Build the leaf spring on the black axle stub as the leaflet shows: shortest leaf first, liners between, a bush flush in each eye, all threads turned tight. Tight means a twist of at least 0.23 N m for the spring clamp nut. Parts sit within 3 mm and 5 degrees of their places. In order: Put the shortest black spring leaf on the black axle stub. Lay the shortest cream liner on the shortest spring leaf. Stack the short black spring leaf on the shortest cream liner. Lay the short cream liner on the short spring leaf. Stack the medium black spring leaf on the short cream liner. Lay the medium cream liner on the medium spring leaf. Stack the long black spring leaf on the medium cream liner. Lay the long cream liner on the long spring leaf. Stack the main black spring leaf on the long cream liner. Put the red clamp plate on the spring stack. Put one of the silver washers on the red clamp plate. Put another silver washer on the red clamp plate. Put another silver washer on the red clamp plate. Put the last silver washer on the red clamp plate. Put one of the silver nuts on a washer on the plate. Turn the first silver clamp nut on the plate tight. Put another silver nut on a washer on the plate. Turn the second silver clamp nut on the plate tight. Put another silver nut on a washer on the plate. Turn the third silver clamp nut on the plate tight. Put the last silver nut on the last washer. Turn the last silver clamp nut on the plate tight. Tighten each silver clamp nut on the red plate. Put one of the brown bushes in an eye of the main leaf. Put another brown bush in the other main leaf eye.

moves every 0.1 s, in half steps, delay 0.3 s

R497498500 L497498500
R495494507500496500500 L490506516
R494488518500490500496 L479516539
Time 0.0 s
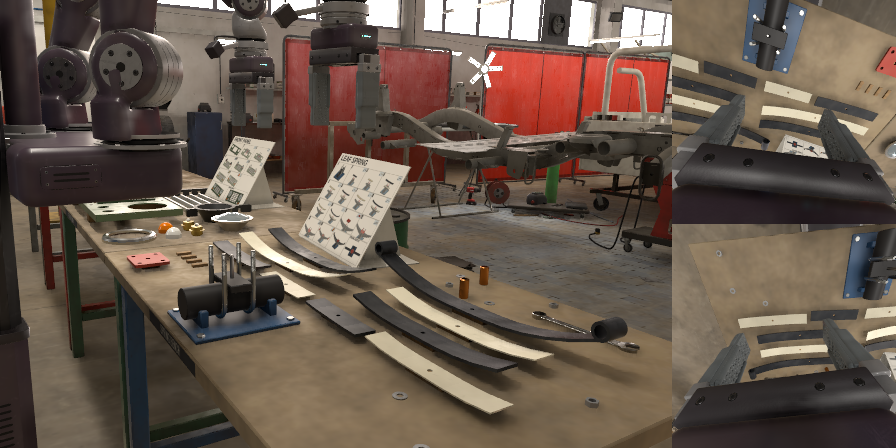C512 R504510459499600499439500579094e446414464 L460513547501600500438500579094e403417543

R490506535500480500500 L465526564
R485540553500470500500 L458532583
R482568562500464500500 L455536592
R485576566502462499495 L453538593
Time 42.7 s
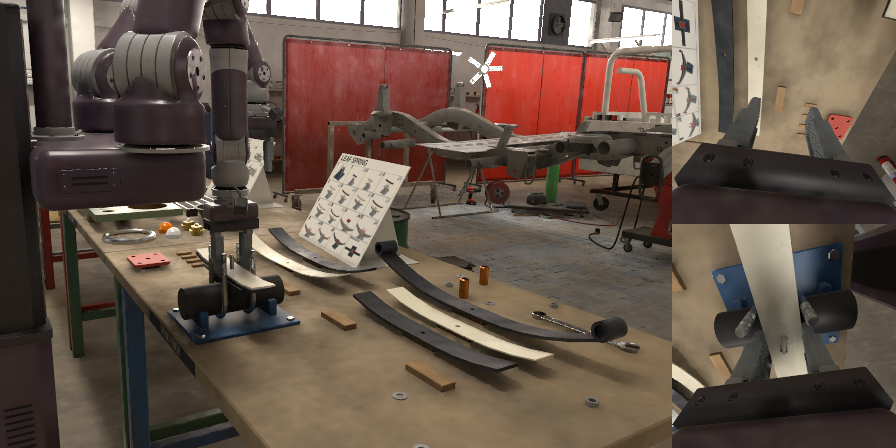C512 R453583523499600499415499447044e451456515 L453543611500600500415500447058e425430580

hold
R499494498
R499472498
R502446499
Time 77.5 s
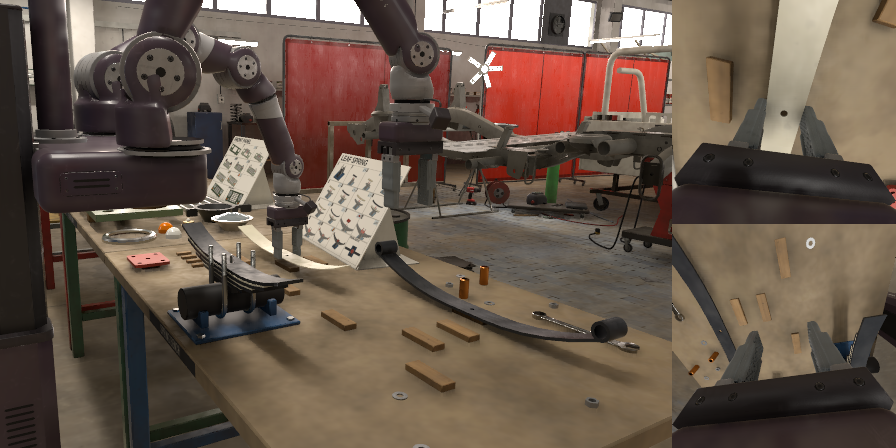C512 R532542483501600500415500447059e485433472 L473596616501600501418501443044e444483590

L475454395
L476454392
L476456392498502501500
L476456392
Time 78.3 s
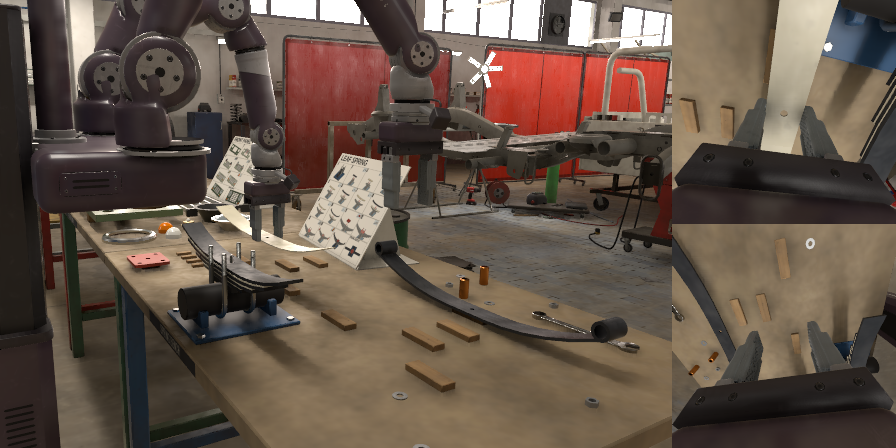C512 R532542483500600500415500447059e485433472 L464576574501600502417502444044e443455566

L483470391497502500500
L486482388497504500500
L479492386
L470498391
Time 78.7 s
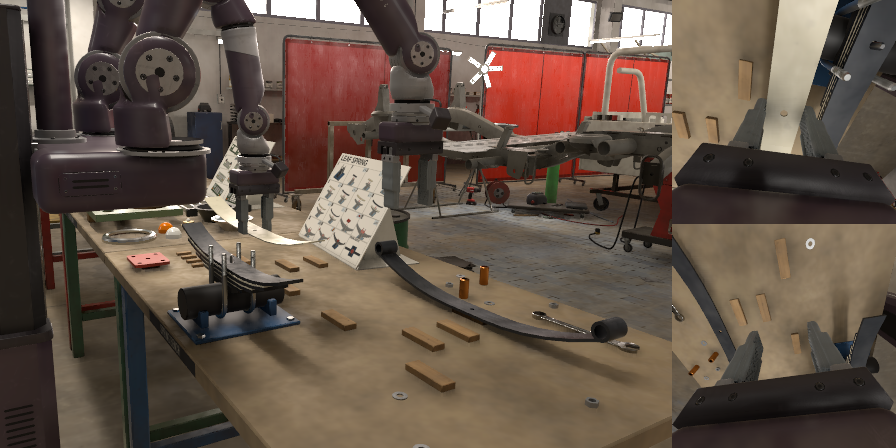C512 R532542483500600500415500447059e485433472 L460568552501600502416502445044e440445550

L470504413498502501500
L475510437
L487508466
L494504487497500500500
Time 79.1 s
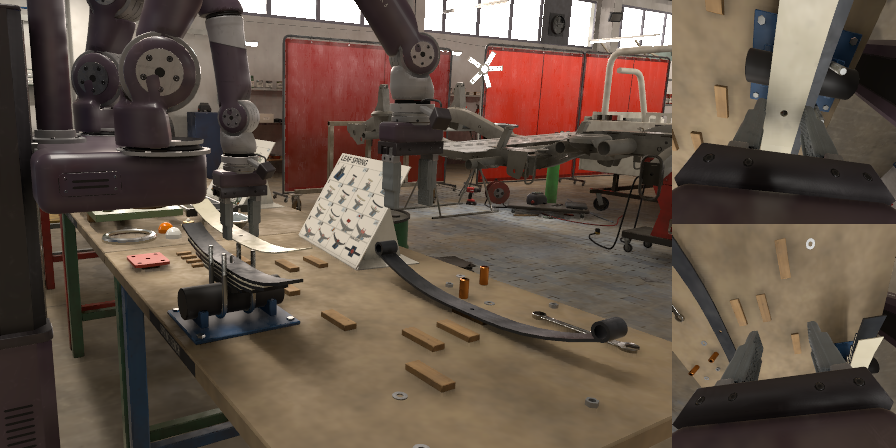C512 R532542483501600500415500447059e485433472 L456567528501600502415501447044e437443531

hold
L496498501
hold
hold
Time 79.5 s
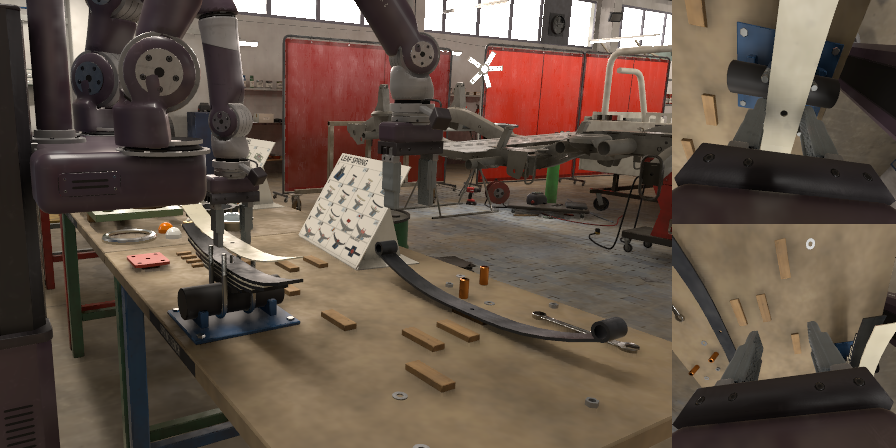C512 R532542483501600500415500447059e485433472 L454568524500600500415500447044e437444528

L496506501
L494514502499500498500
L495518504
L498520501
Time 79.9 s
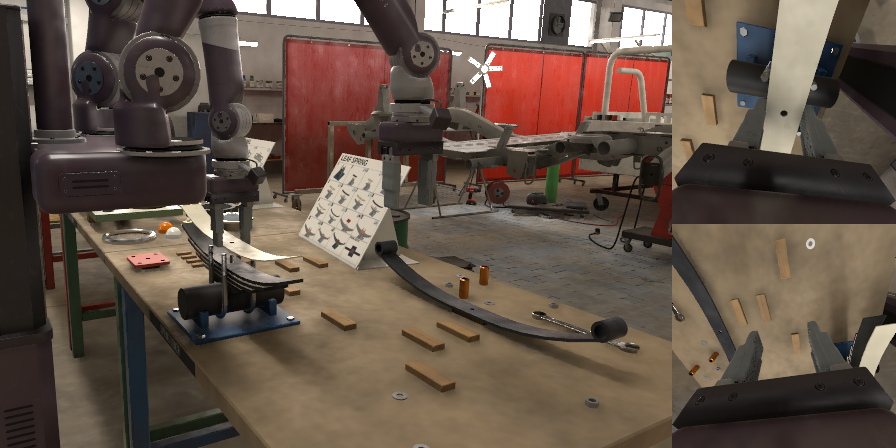C512 R532542483501600500415500447059e485433472 L454569524500600500415500447044e437444528

L497520500
Re500498500 L497522500e503522497
Re500496500 L497522500e500522500
Re501496502 L497520500e500520500
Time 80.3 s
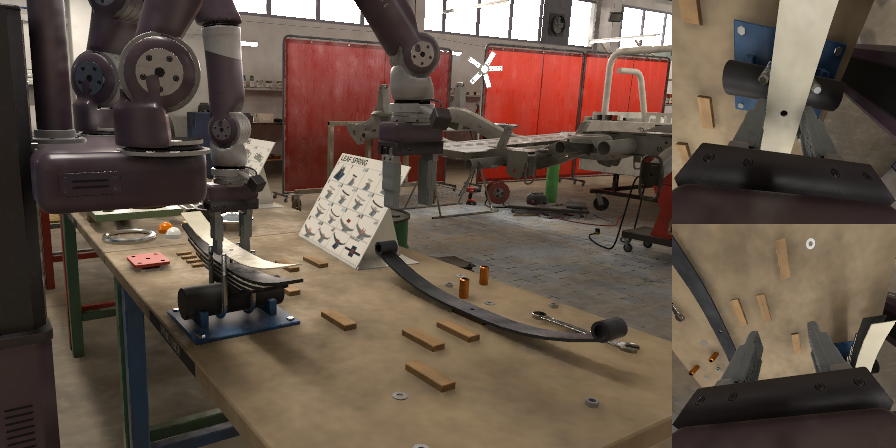C512 R532542483501600500415500447059e485433472 L454573524501600500415500447044e439447528

hold
L498502501
hold
hold
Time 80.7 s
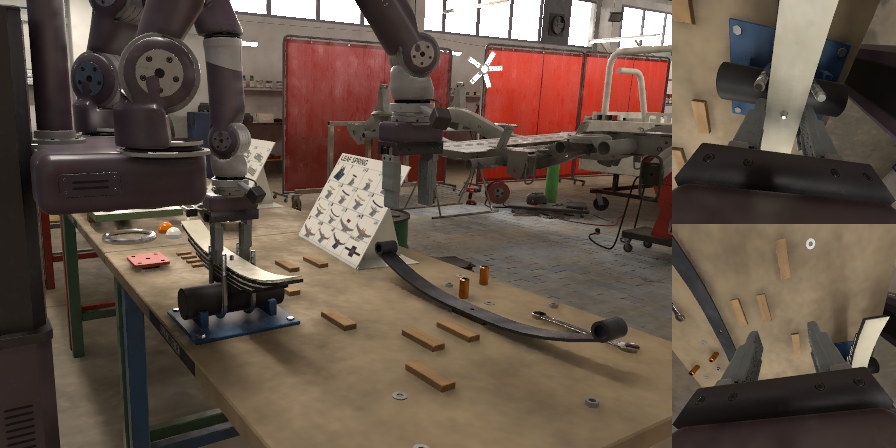C512 R532542483501600500415501447059e486433472 L454577524501600500415500447044e440452528

L496500501500498500513
hold
hold
hold
R497498503 L497494500
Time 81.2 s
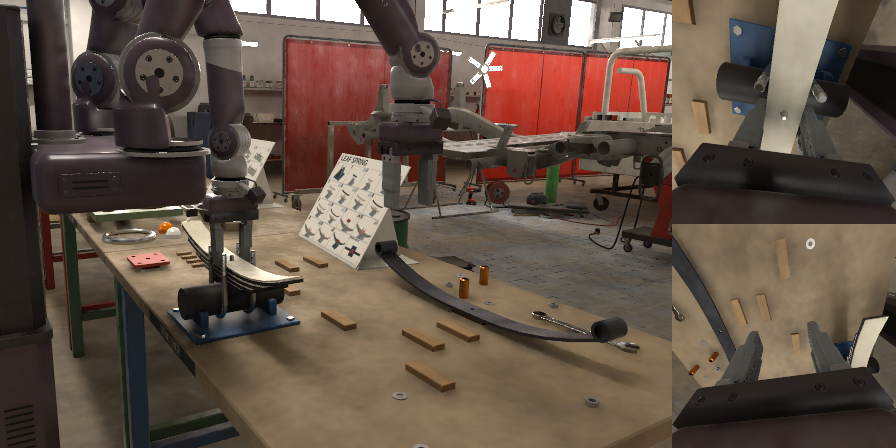C512 R532542483501600500415500447059e486433472 L454577524501600500415501447049e440452528

R503496513 L497472500
R512500526 L500448506
R525530544 L508438528
R535564557502500499503 L516442555
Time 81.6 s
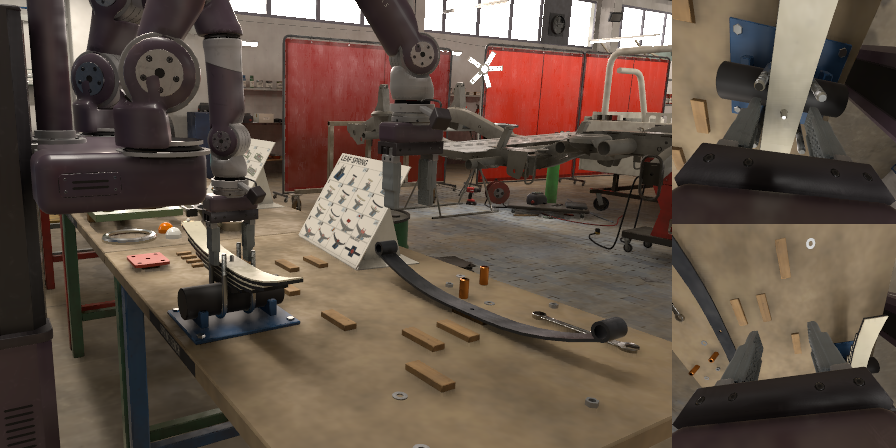C512 R533542484501600500415500447059e486433472 L454575524501600500415501447057e439450528

R539584564 L523456583
R540586566 L525470600
R539588564 L516476610
R538586562 L500478611
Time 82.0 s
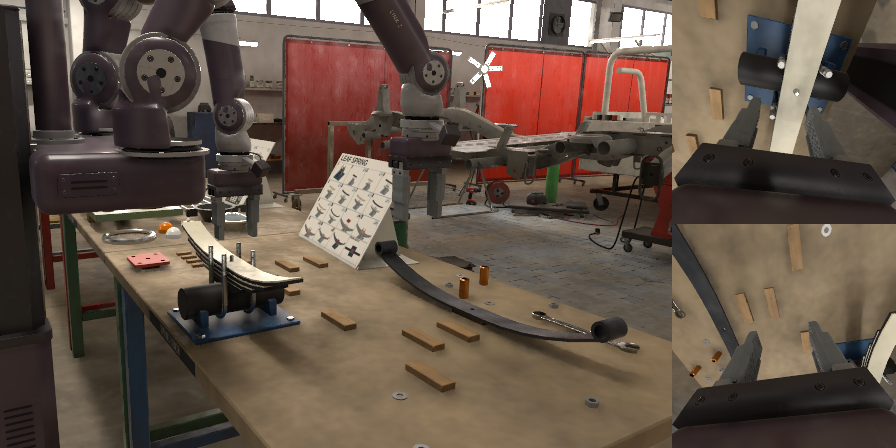C512 R539553494500600500415500447062e495443479 L457564534501600499415501447057e433441536

R538586562 L487478611
R538584562500500497503 L476480607
R538586562 L468480607
R538584562 L461482605
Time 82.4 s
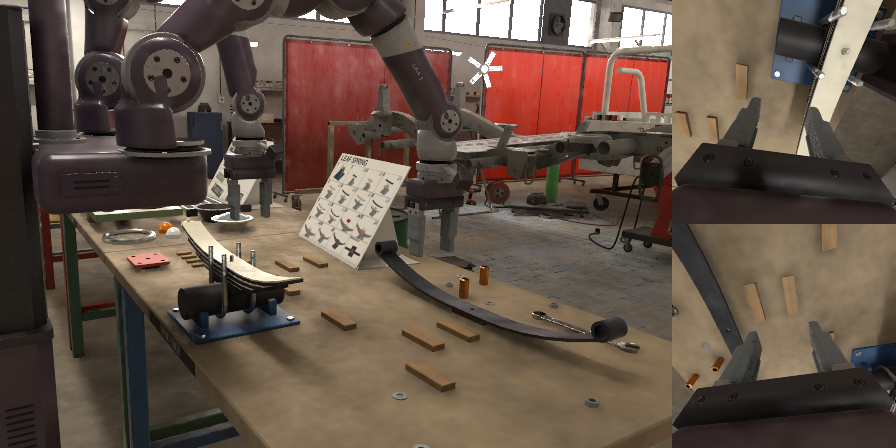C512 R548572507500600500415500447062e505462489 L458559556501600499415500447057e431438550

R533574554503500497500 L448480600
R526558543 L438480593501500502500
R515532524 L430478587
L423478582
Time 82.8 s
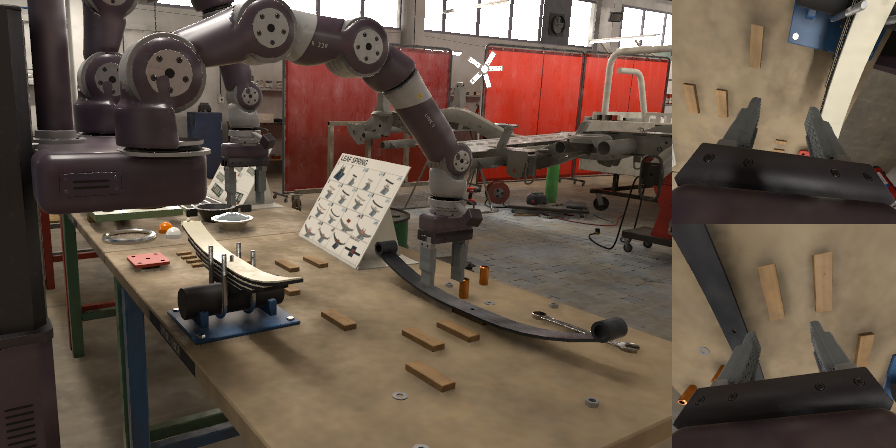C512 R556589519500600499415499447065e509485496 L451556578501600499415501447057e424436562

L419476577
L416474574
L418474576
L424474581
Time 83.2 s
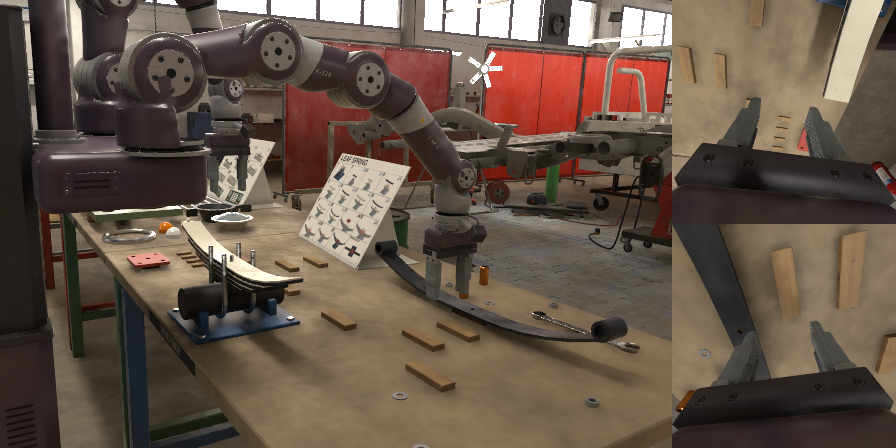C512 R558593522501600500415500447065e510491497 L436551595502600499415501447057e413433569

L438474590
L450476595
L461480584
L471486564
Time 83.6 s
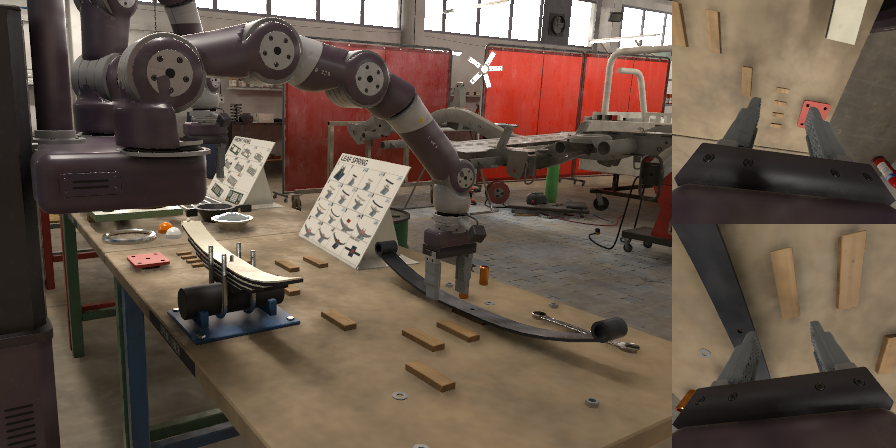C512 R558593522501600500415501447065e510491497 L421546612501600499415501447057e405432575

L483490536
hold
hold
L499498498
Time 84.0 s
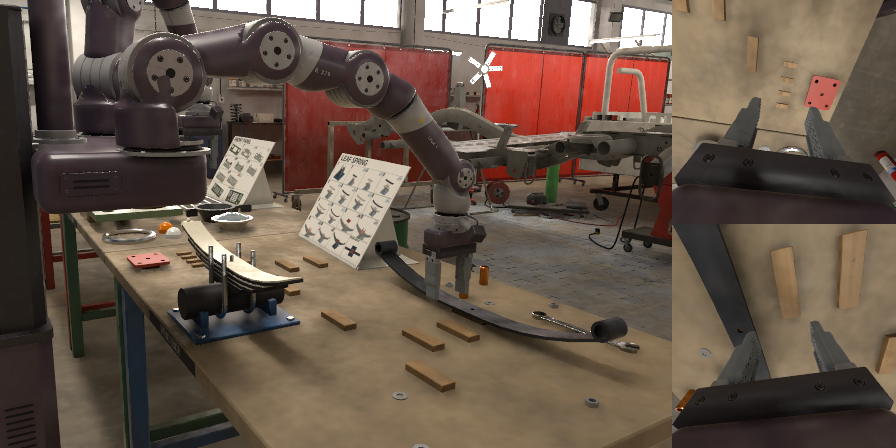C512 R558593523501600500415501447065e510491497 L415543626501600499415500447057e402434581

B501500500
B509500500
B523501500
B536502500
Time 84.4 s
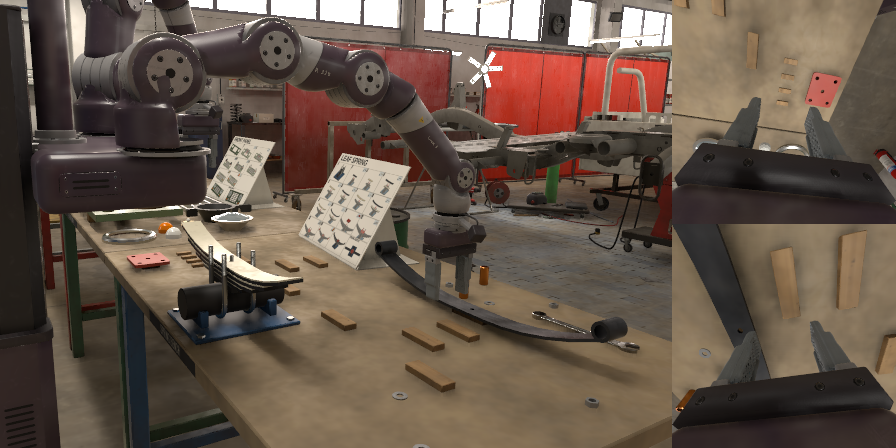C512 R558593522501600500415501447065e510491497 L415543626500600500415500447057e402434582

R507506505 B541502500
B539502500
B528501500
B513500500
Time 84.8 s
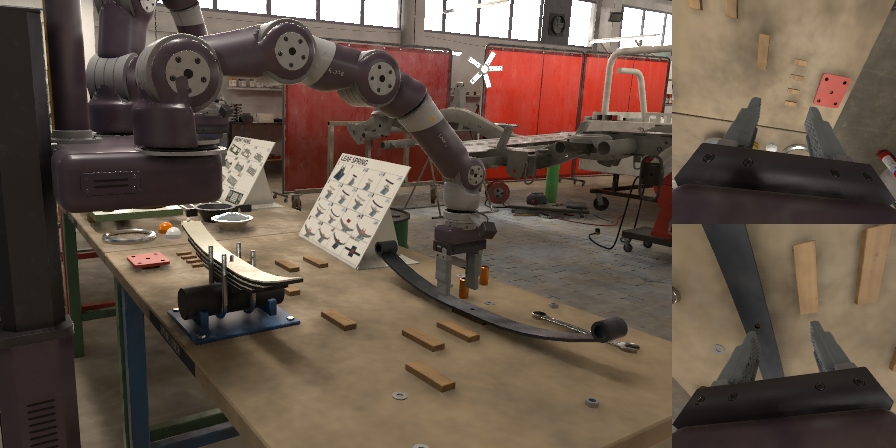C512 R568593530501600500415501447065e520492504 L425543633500600500415500447057e413434589

hold
hold
hold
hold
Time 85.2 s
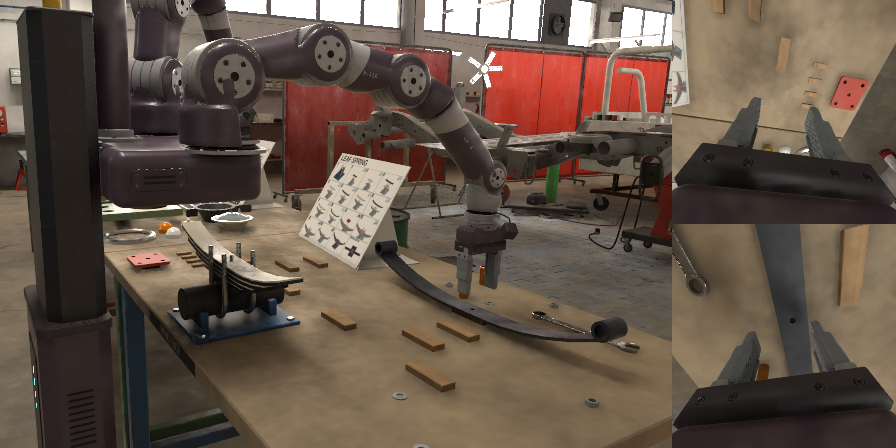C512 R575593534501600500415501447065e526490508 L431543637500600500415500447057e418434592

hold
hold
hold
hold
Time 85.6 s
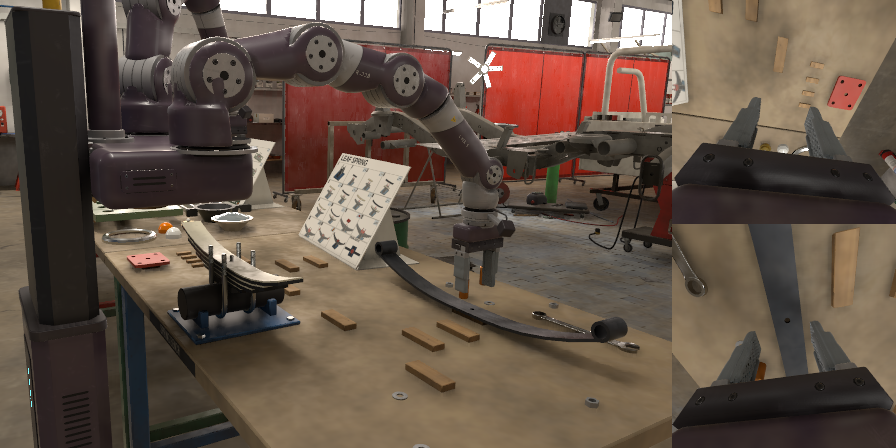C512 R574594534501600500415501447065e526492508 L432543637500600500415500447057e419434593

L497498497
hold
hold
hold
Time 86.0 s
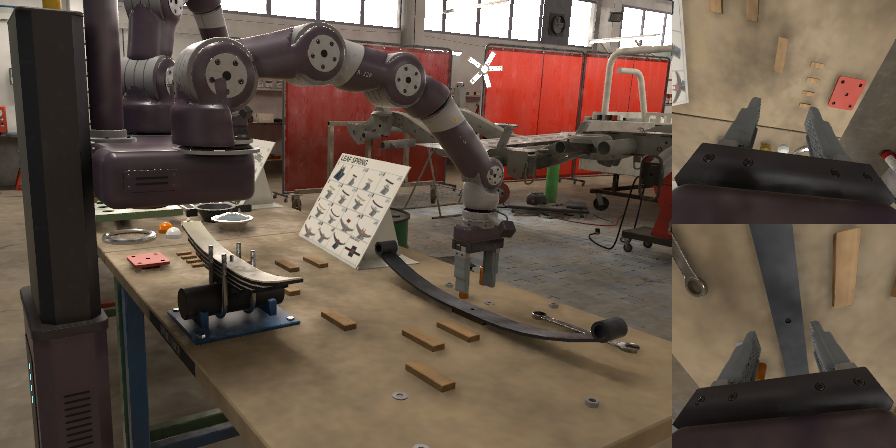C512 R574593534501600500415501447065e526491508 L431543637500600500415500447057e418434593

hold
R495516494500500500495
R493536492498500501493
R492546491
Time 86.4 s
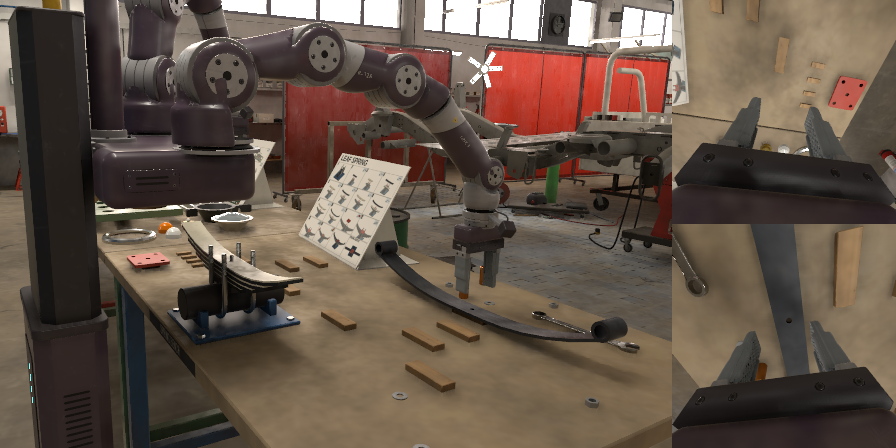C512 R574593534501600500415501447065e526491508 L431543637500600500415500447057e419434593

R495542494
R497534497
R497526497
R499512498
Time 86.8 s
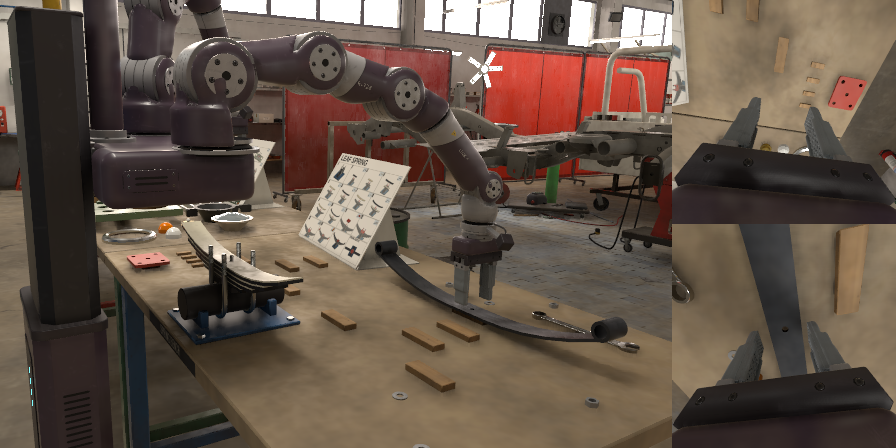C512 R573601533500600499415499447058e526497508 L431543637500600500415500447057e419434593

hold
hold
hold
R499498498501500502460
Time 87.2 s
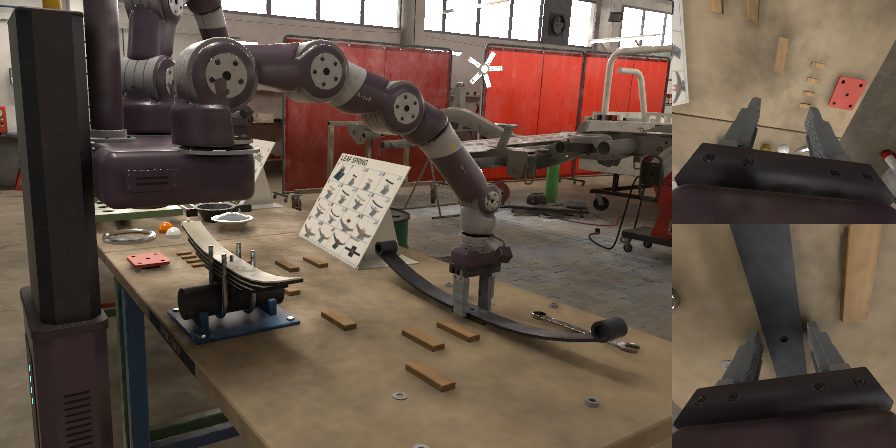C512 R573605533500600499415500447058e526502508 L431543637500600500415500447057e419434593

R499498498501500502460
R500498497500502500460
R500498497502500499490
R500498497502500499490
R500498497500500500490
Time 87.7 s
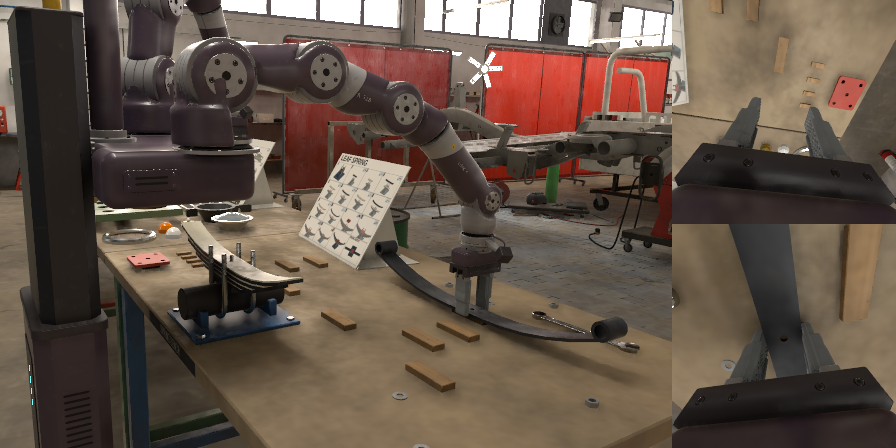C512 R573605533499600500415499448045e526503508 L431543637500600500415500447057e419434593

hold
hold
hold
hold
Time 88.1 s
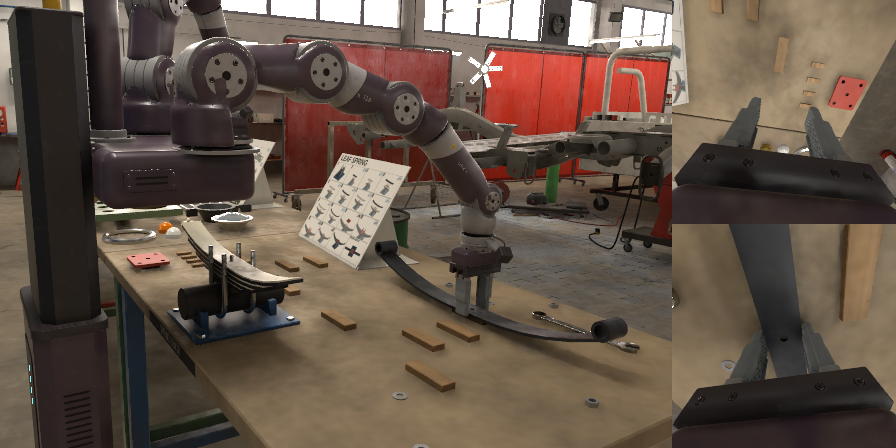C512 R573605533499600500415499447045e526503508 L431543637500600500415500447057e419434593

R499474498
R492448499
R471420509
R442398515
R415410520
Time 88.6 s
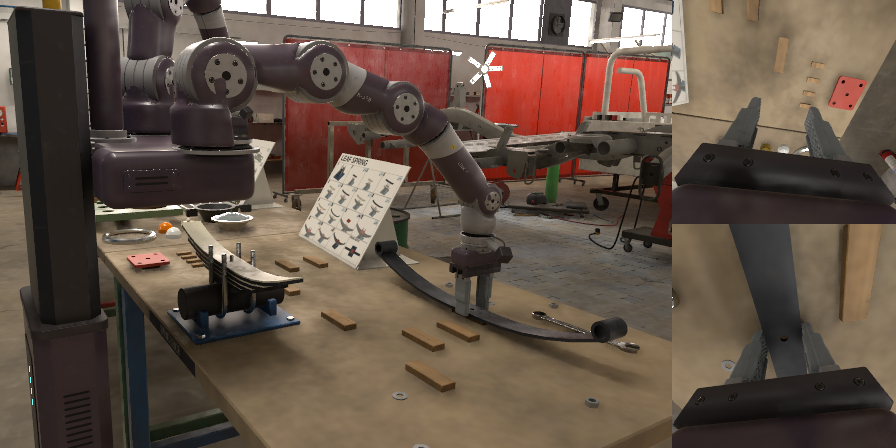C512 R572604532499600499415499448045e526498508 L432543637500600500415500447057e419434593

R404430527
R397450525
R402450526
R403452525
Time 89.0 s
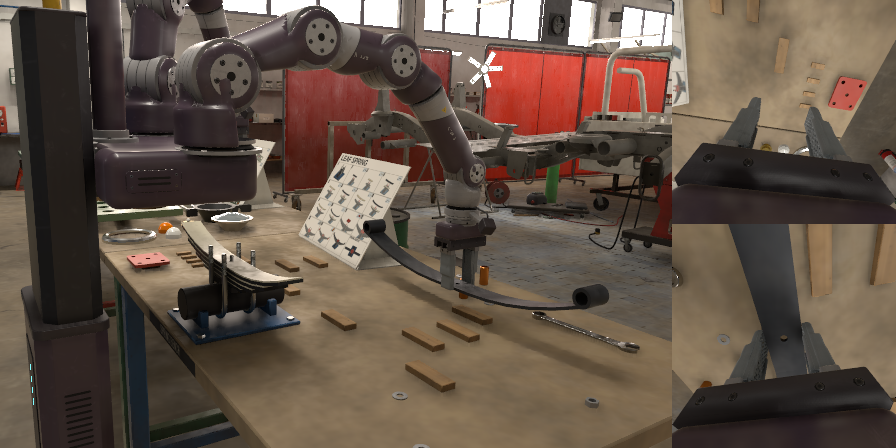C512 R560589535500600499414500448045e519477512 L431543637500600500415500447057e418434592

R402450526
R399450526
R400450525
R399450523
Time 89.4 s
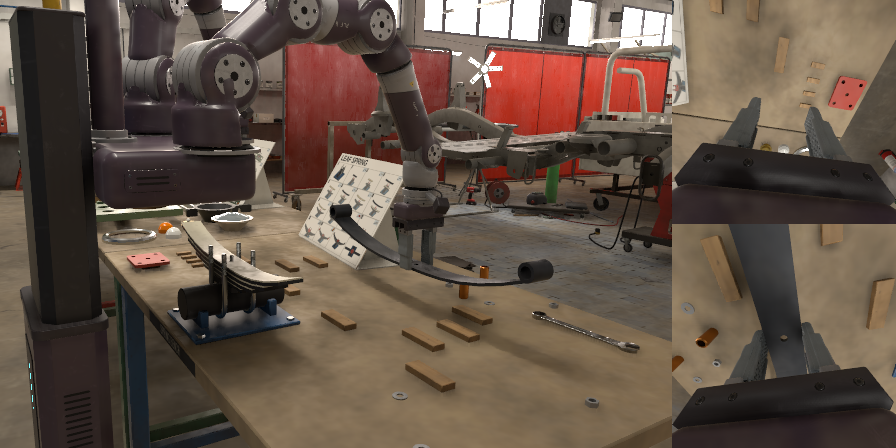C512 R542583540500600499414500448045e511467516 L432543637500600500415500447057e419434593

R397450525
R400450525
R403452522
R416458522
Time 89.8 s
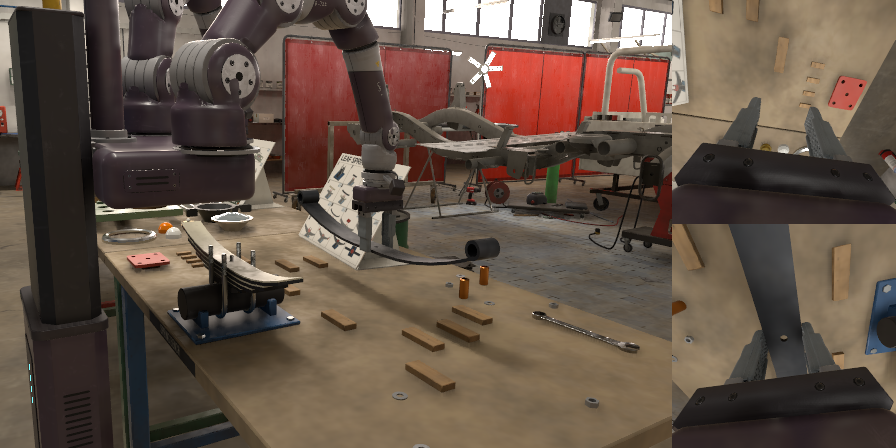C512 R519574546500600500415500448045e495454521 L431543637500600500415500447057e419434593

R434464515
R462474508
hold
hold
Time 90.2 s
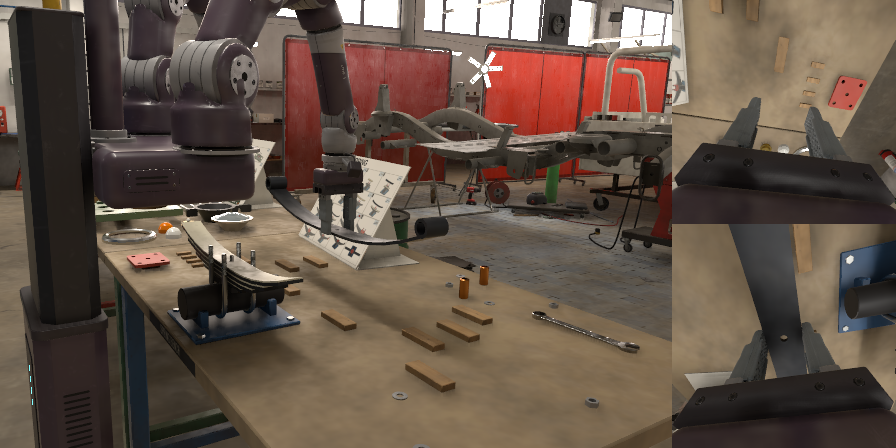C512 R500568551500600500415500448045e484447522 L431543637500600500415500447057e419434593

hold
hold
hold
B497500500
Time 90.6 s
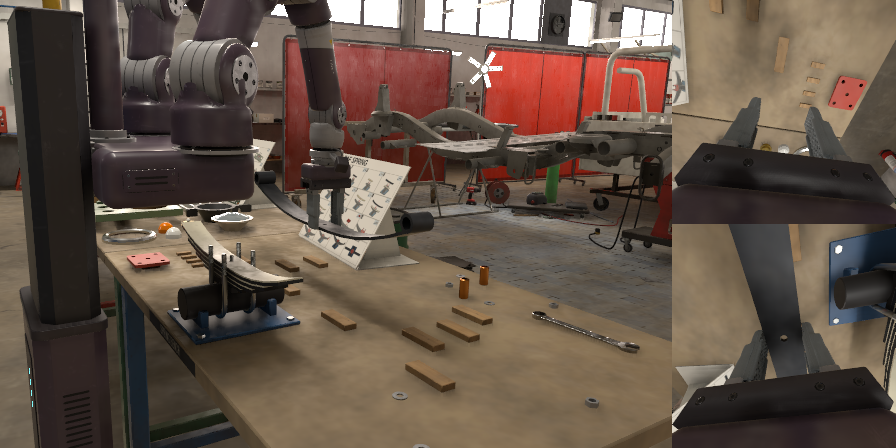C512 R498567552499600500415499447045e483447523 L431543637500600500415500447057e419434593

R499488496 B487500500
B473499501
B459499501
B447499501
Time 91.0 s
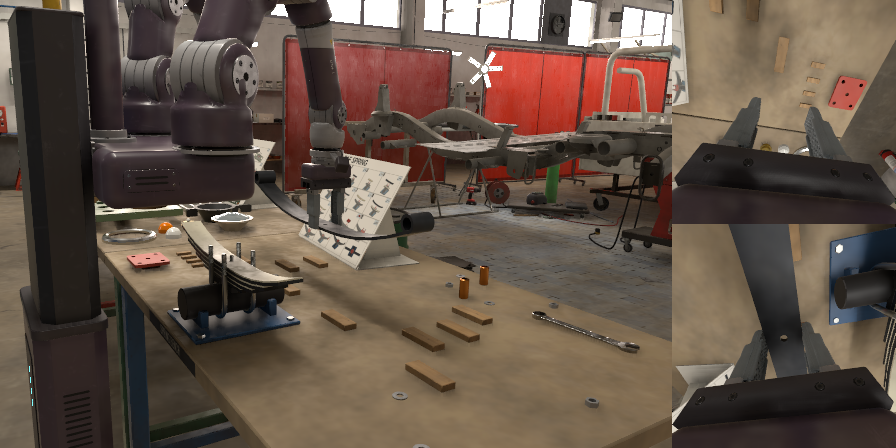C512 R497566552499600500415499447045e482447522 L431543637500600500415500447057e418434592

B439499501
B436498502
B437498502
B442498501
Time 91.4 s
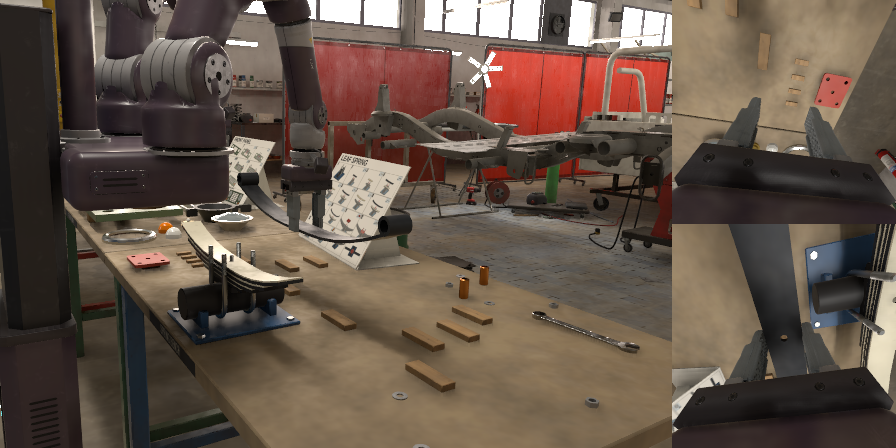C512 R485567544500600499415499447045e469446514 L418543629500600500416500446057e405434583

B451499501
B462499501
B475500501
B489500500
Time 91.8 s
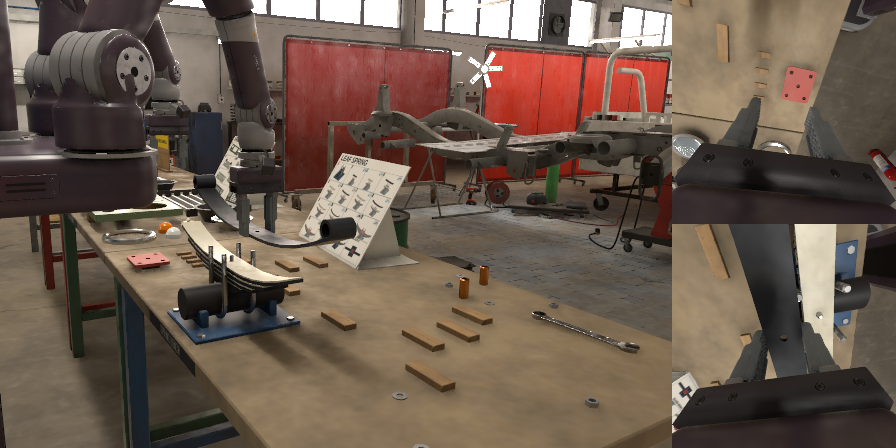C512 R460566528500600500415500447045e444447498 L393543613500600500416500446057e380434567

hold
hold
hold
hold
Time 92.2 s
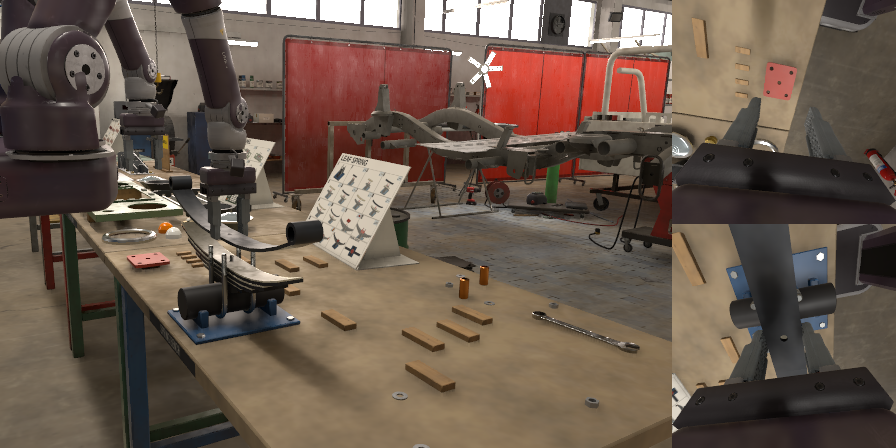C512 R452566523500600500415500447045e438447494 L385543608501600500416501446057e374434564

hold
hold
hold
hold
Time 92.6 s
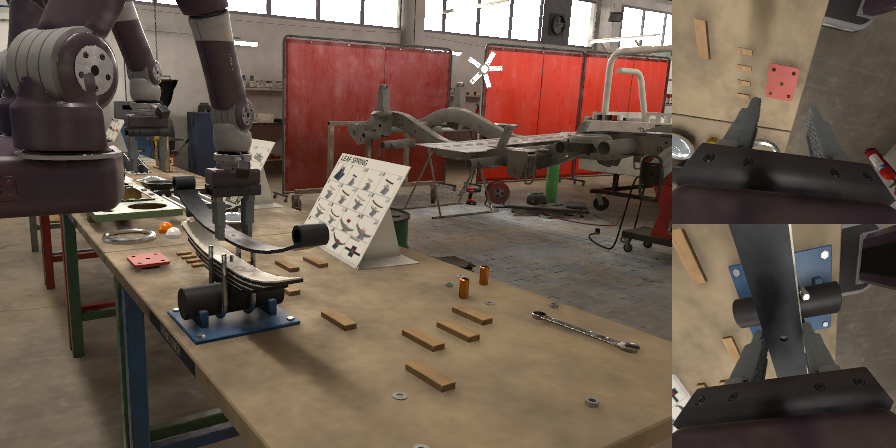C512 R453567524499600500416500447045e438447494 L387543609500600500416500446057e374434564

hold
R499488496500500500500
hold
hold
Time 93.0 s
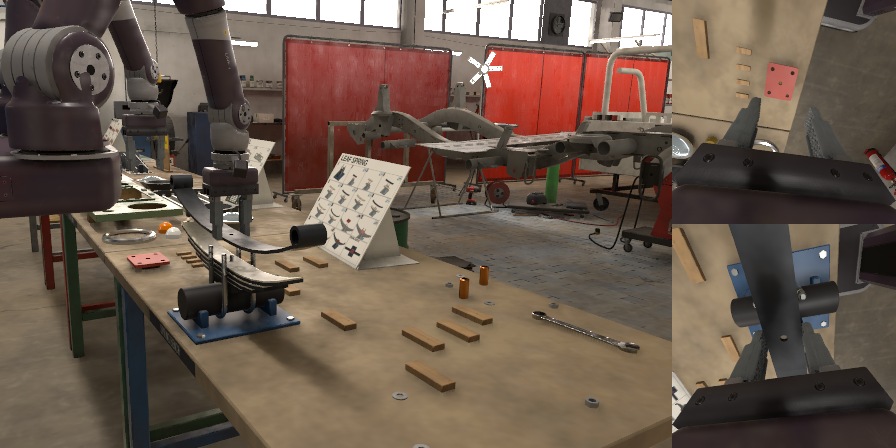C512 R453566524499600500416500446045e439447494 L386543608500600500416500446057e374434564

hold
hold
hold
R499496496
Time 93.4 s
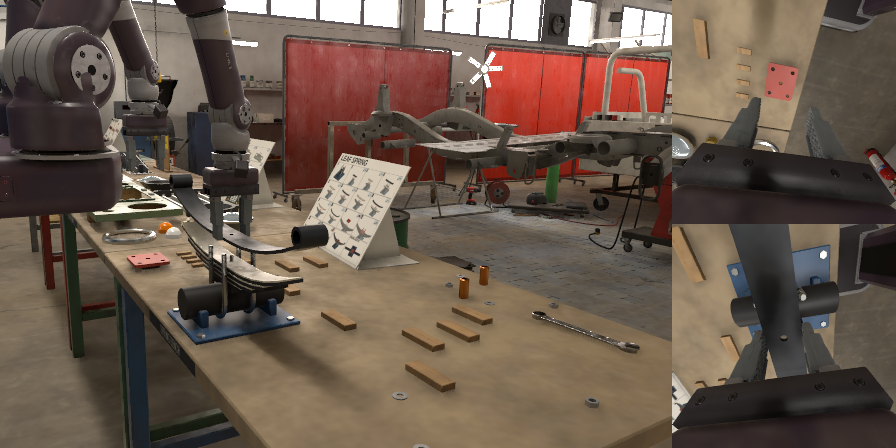C512 R453566523500600499415499447045e438447494 L386543608500600500416500446057e374434564

R499504496499502498500
R497510497
R499510496502502499500
R499510496
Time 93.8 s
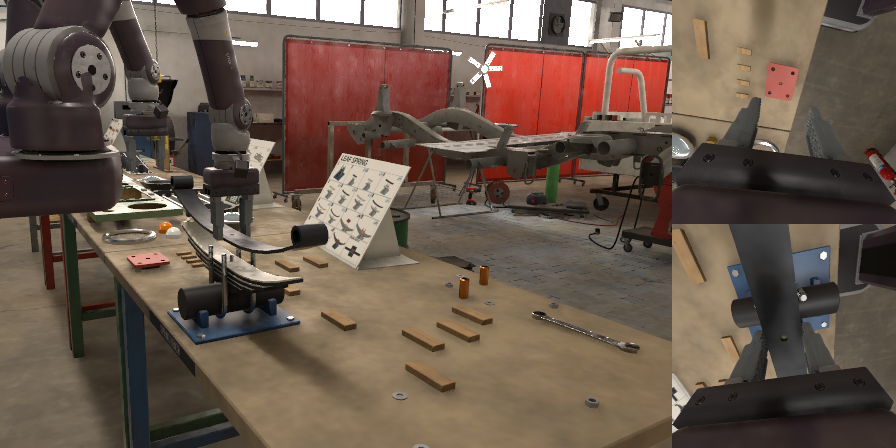C512 R453568524500600499415499447045e439448495 L386543608500600500416500446057e374434564

R499510498
R499512498
R499512496
R499512498500500500500
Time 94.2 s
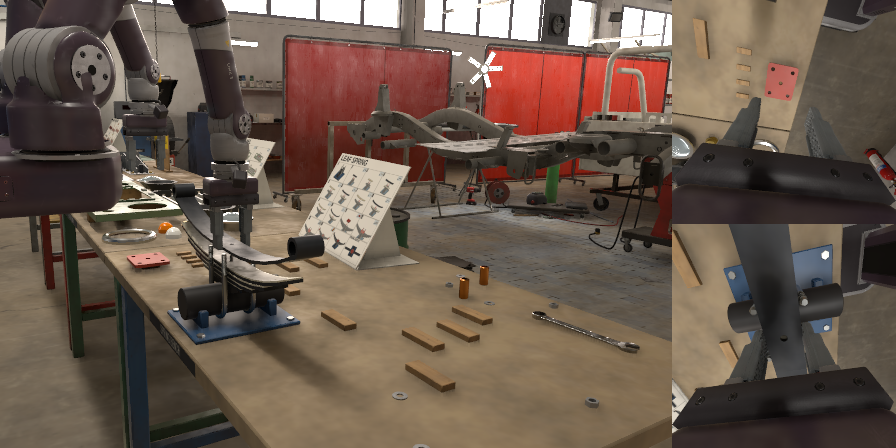C512 R453572524500600500415500448045e439450496 L386543608500600500416500446057e374434564

R499510498
R499502498
hold
hold
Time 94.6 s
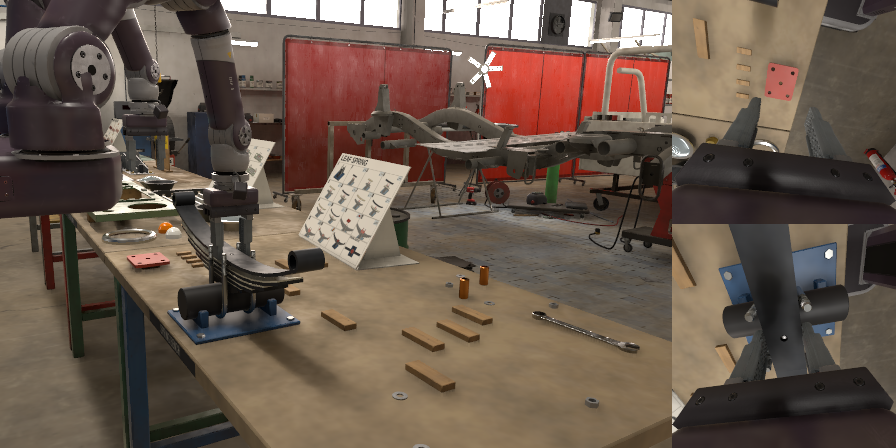C512 R453577523500600500415499447045e441456499 L386543608500600500416500446057e374434564

R499502498500500500513
hold
hold
hold
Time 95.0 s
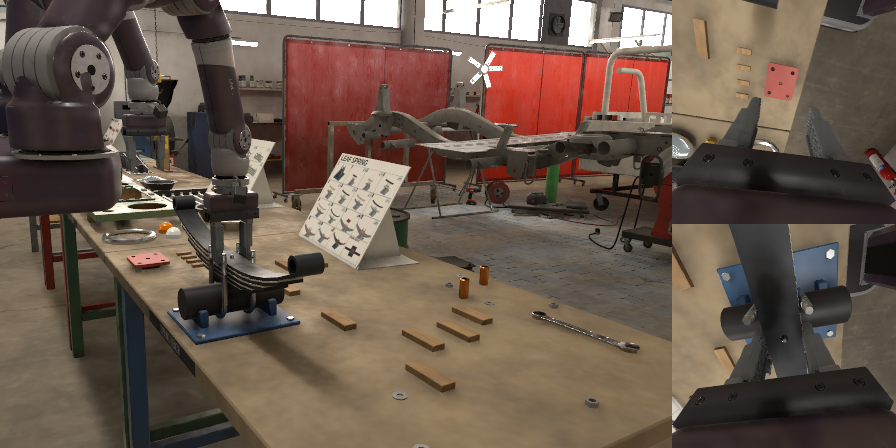C512 R453578523500600499415500448045e441456499 L386543608500600500416500446057e374434564

R498496494 L500498497500500500504
R499474496 L497500500
R499450493 L494510502500500500507
R507434478 L492544507
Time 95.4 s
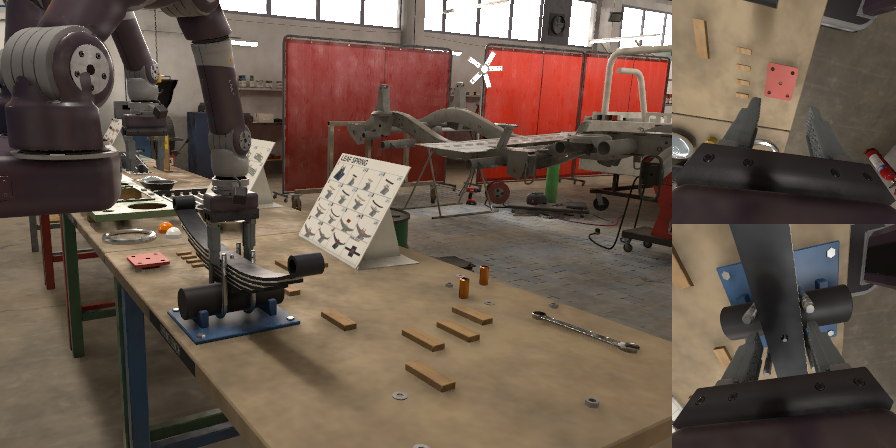C512 R453578524500600499415500448058e441456499 L386543608500600500416500446059e374434564

R520430459 L491580508500500500507
R535442436 L492600509
R543460418500500500500 L492604509503502500508
R548468406 L491604508
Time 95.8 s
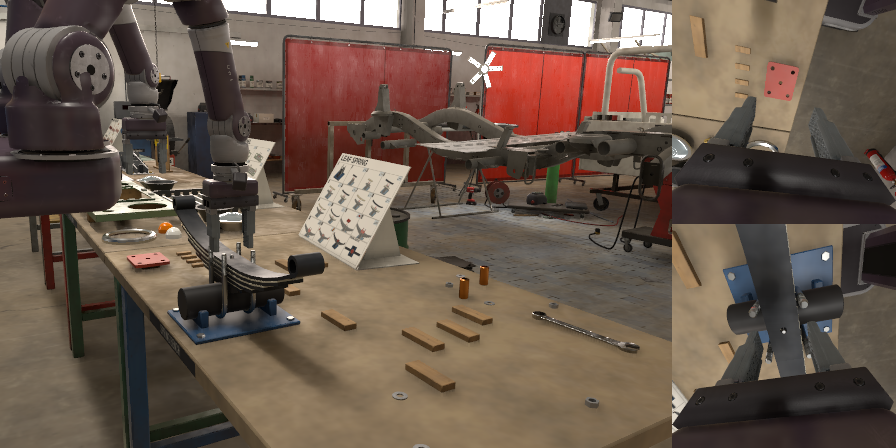C512 R454568521500600500415500448058e440446492 L385550610500600499416500446076e375440570

R549468403 L489604509503502500507
R546470403 L489602509
R546470406 L491600508503500500503
R547470404 L492584507
